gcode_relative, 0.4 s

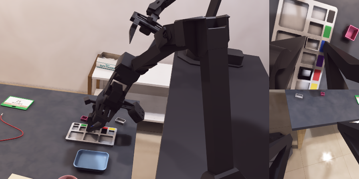R 311 -149 975, 25 72 -65, 92 3 38, 66. L 391 162 821, 42 3 -91, 8 -100 0, 28. Camera 193 830 1373, 10 -85 -51, -98 -17 10

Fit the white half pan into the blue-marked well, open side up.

T2 G91 G1 X-1.8 Y1.5 Z0.2 A0.5 B0.4 C0.1 S33.4
